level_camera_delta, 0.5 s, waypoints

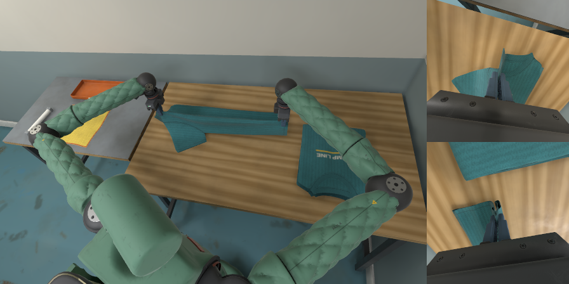R 173 959 782, 1 100 -1, -25 0 -97, 4. L -435 959 937, 0 100 0, 24 1 97, 4. Base. Camera 1078, -13 80 59, 99 16 0

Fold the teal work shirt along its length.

R512451546500500500496 L511451546501500501496 B500500500
